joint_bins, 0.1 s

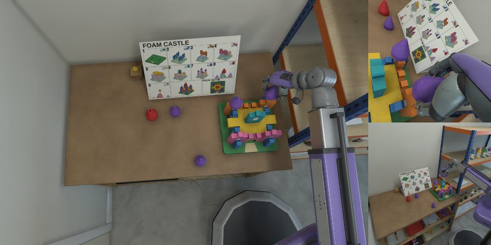R joints 24 97 103 25 -78 -44, 652 -172 1046, -13 4 -99, 93 36 -10, 45, tips 16 18 122, 24 78 123, 6 78 123, -8 29 64, -17 31 56. Torso joints 680. Base. Camera 438 316 2004, 25 -12 -96, -43 -90 0

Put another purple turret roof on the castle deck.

129 125 127 129 131 126 84 128 128 128 128 128 128 128 128 128 128 128 128 128 128 128 128 128 128 128
